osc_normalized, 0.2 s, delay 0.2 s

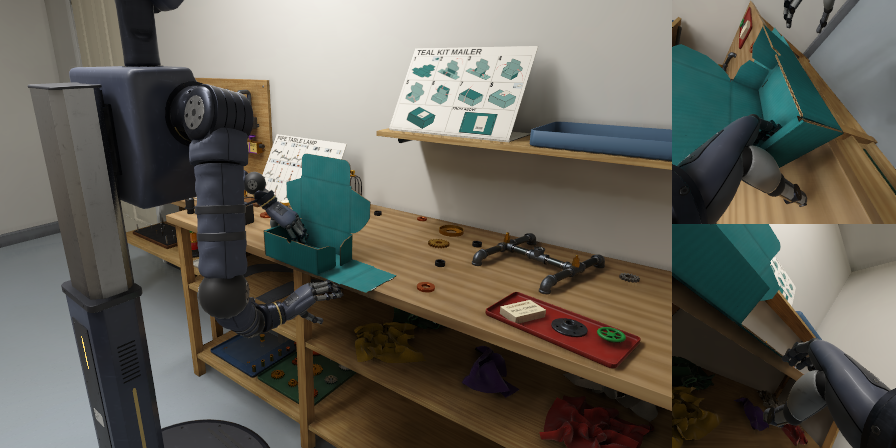R 376 -204 743, 79 -30 -53, 49 -20 85, 78, tips 15 0 124, 21 93 125, 4 93 125, -13 94 122, -28 95 107. L 526 118 801, 27 12 -95, -17 98 8, 95, tips 15 8 124, 21 -103 125, 4 -101 125, -13 -102 122, -28 -100 105. Base. Camera -461 -1004 1381, 70 64 -33, 67 -74 -1

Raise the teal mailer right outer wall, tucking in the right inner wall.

[0.136, -0.005, 0.017, -0.009, -0.018, 0.025, -0.63, 0.000, 0.000, 0.000, 0.000, 0.000, 0.000, 0.000, 0.000, 0.000, 0.000, 0.000, 0.000, 0.000, 0.000, 0.000, 0.000, 0.000, 0.000, 0.000, 0.000, 0.000, -0.65, 0.000, 0.000, 0.000, 0.000, 0.000, 0.000, 0.000, 0.000, 0.000, 0.000, 0.000, 0.000, 0.000, 0.000, 0.000, 0.000, 0.000, 0.000]
